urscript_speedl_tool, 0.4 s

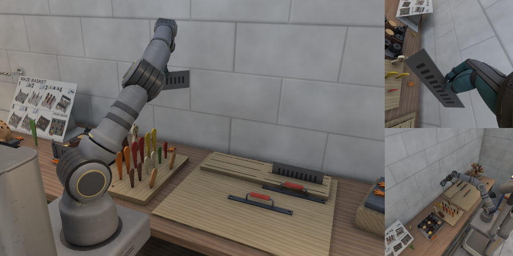R -100 257 1188, 20 96 20, -38 -11 92, 0, tips 12 35 104, 17 45 105, 3 46 105. Base. Camera 657, 0 38 93, 100 -1 0

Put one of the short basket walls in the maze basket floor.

speedl(in_tool([0.197, 0.101, 0.066, -0.10, 0.04, -0.47]), a=5)
rq_move(255)
set_thumb([0.000, 0.000, 0.000])
set_index([0.000, 0.000, 0.000])
set_middle([0.000, 0.000, 0.000])
set_base([0.000, 0.000, 0.000])
